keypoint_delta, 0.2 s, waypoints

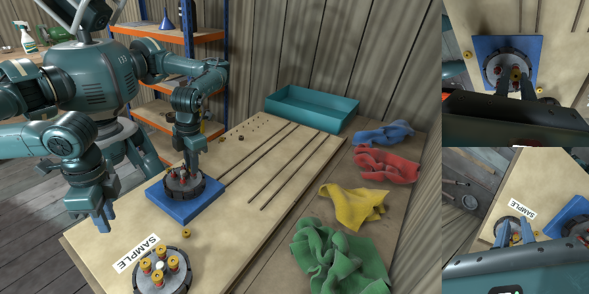R -241 404 328, -1 100 0, -8 0 100, 22. L -90 442 554, -1 100 -1, 59 0 -81, 22. Base. Camera 567, -1 56 83, 100 1 0

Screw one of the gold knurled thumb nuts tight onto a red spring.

R500500500 L499502503477500511523500484 B500500500
